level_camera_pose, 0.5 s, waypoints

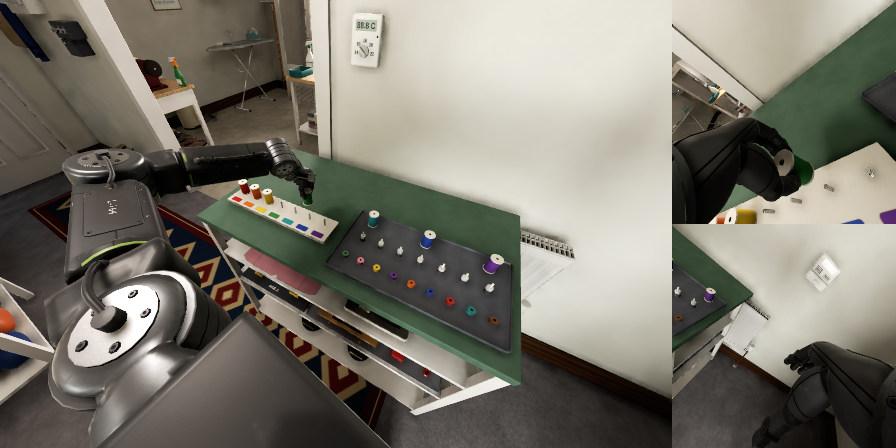R 535 275 -87, 0 100 0, 61 0 79, 81, tips 13 -10 103, 18 89 104, 3 90 105, -11 90 102, -24 88 86. L -95 449 574, 1 100 0, -29 0 -96, 24, tips 13 -21 104, 19 -57 105, 5 -56 105, -9 -36 47, -18 -35 42. Base. Head 38 46. Camera 558, 0 72 70, 100 0 0
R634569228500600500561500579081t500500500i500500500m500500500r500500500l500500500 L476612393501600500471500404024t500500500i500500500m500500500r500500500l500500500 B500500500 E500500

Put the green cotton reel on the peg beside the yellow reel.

L452616402500600500481500402009t501484495i499508498m500508497r500501501 E499500
